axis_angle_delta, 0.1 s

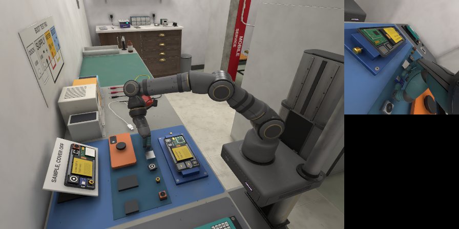R 531 -84 7, 0 1 -100, 1 100 1, 12, tips 14 22 91, 14 57 91, 6 36 62. Base. Camera 616 469 503, -27 -80 -54, -95 32 1

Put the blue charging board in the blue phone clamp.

position: 0.0 0.0 -0.1; gripper: 1.1; thumb: 0.0 0.2 0.0; index: 0.0 -0.1 0.1; middle: 0.0 0.0 0.0
base: 0.0 0.0 0.0
